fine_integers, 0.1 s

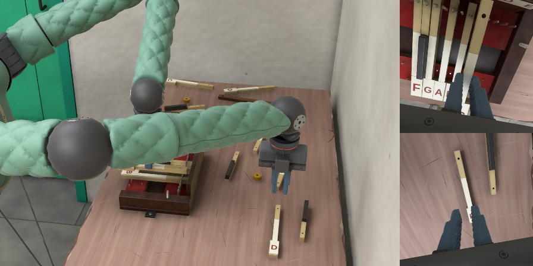R 937 -110 144, 0 0 -100, 100 -4 0, 16. L 582 14 100, -1 0 -100, 0 -100 0, 11. Base. Camera 892 -1284 1024, -11 84 -53, 99 13 1
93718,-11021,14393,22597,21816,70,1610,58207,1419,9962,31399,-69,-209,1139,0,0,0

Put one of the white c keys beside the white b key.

93728,-10943,14325,22599,21817,73,1610,58315,1416,9130,31402,-68,-213,681,-1,-9,-1
